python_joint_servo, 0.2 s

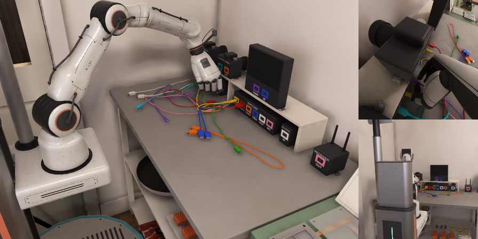R joints -22 37 75 -46 74 109, 756 194 895, 30 32 -90, 4 -95 -32, 7, tips 24 46 155, 25 88 157, 9 62 103, -14 57 89, -31 56 80. Torso joints 436. Base. Camera 55 -946 1504, 36 78 -51, 91 -42 -1
arm.servo_j([-0.383, 0.641, 1.316, -0.810, 1.284, 1.896])
arm.gripper.move(0.007)
arm.move_thumb(0.024, 0.046, 0.155)
arm.move_index(0.025, 0.088, 0.157)
arm.move_middle(0.009, 0.062, 0.103)
arm.move_ring(-0.014, 0.057, 0.089)
arm.move_little(-0.031, 0.056, 0.080)
torso.move(0.436)
base.move(0.000, 0.000, 0.000)

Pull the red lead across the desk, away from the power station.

arm.servo_j([-0.401, 0.574, 1.372, -0.840, 1.318, 1.909])
arm.gripper.move(0.006)
arm.move_index(0.025, 0.088, 0.156)
arm.move_middle(0.009, 0.062, 0.105)
arm.move_ring(-0.014, 0.057, 0.091)
arm.move_little(-0.030, 0.056, 0.082)
